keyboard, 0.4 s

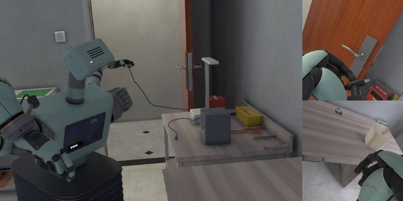R -214 301 562, 5 96 27, 85 10 -52, 37, tips 13 5 95, 12 73 96, 5 37 62. L -120 251 1752, 86 29 -42, -46 7 -89, 2, tips 13 -28 90, 15 -47 92, 5 -37 53. Base. Camera 574, -2 26 97, 100 6 0

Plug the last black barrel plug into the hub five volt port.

L> d6 f8 s53 i1 e2 j3 x2
